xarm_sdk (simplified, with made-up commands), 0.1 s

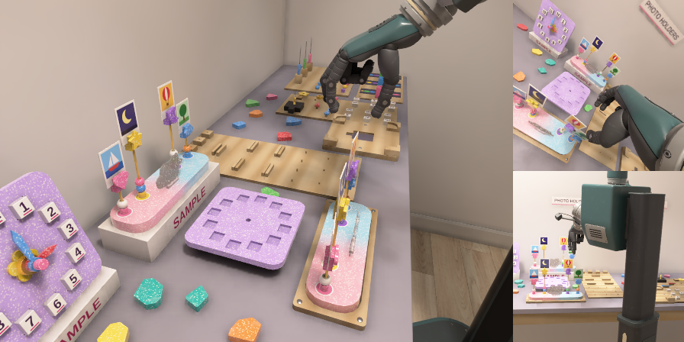R 395 -87 1061, 5 -1 -100, 87 -49 4, 50, tips 15 15 125, 24 79 125, 6 79 125, -10 40 66, -22 39 59. Base. Camera 669 381 1255, -20 -83 -52, -97 23 1
arm.set_servo_cartesian([395.1, -87.2, 1061.2, 177.5, -0.8, 60.6])
arm.set_gripper_position(439)
arm.move_thumb(14.7, 14.5, 124.5)
arm.move_index(23.6, 79.1, 125.1)
arm.move_middle(6.0, 79.2, 125.2)
arm.move_ring(-10.0, 40.0, 65.9)
arm.move_little(-21.5, 39.3, 59.5)
base.move(0.0, 0.0, 0.0)

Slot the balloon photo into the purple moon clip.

arm.set_servo_cartesian([392.2, -103.8, 1072.8, 179.0, -0.8, 64.1])
arm.move_thumb(14.8, 14.7, 124.5)
arm.move_index(23.5, 79.2, 125.1)
arm.move_middle(6.0, 79.3, 125.1)
arm.move_ring(-10.0, 40.0, 65.1)
arm.move_little(-20.9, 39.3, 59.0)
base.move(-0.1, -0.1, 0.0)
